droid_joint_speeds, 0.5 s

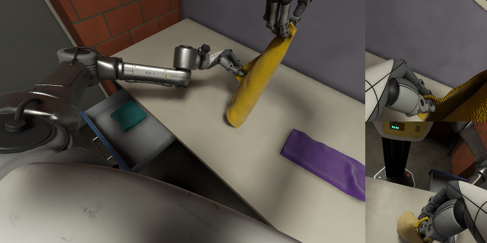R joints 102 43 -64 91 126 -100 -57, 574 -64 1235, 19 -31 -93, -68 64 -35, 0, tips 18 46 133, 24 61 136, 7 57 135, -11 53 131. L joints 54 51 -72 104 14 -8 127, 654 -6 1023, -11 -91 -41, -99 15 -7, 0, tips 17 -42 136, 25 -54 136, 6 -56 137, -11 -52 132. Torso joints 747. Base. Head 22 58. Camera 121 27 1430, 49 20 -85, 37 -93 0

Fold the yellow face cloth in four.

[-0.03, 0.04, -0.05, -0.24, 0.08, 0.05, 0.17, 1.00, 0.000, 0.000, 0.000, 0.000, -0.002, -0.001, -0.001, -0.002, 0.000, 0.000, -0.002, 0.000, 0.15, 0.07, -0.08, 0.11, -0.04, -0.38, -0.01, 1.00, 0.000, 0.000, 0.000, 0.000, 0.000, 0.000, 0.000, 0.000, 0.000, 0.000, 0.000, 0.000, -0.001, 0.000, 0.000, 0.000, 0.00, 0.00]
